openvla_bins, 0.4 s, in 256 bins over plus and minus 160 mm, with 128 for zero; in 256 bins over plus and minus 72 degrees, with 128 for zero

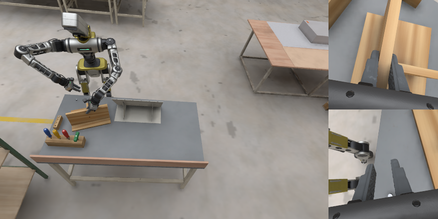R -756 -180 1648, 48 32 82, 30 82 -49, 26. L -631 15 1523, -64 60 47, -32 -77 55, 16. Base. Camera 1437, 10 -60 -79

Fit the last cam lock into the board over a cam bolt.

95 132 145 117 84 149 60 128 128 128 128 128 128 2 128 128 128
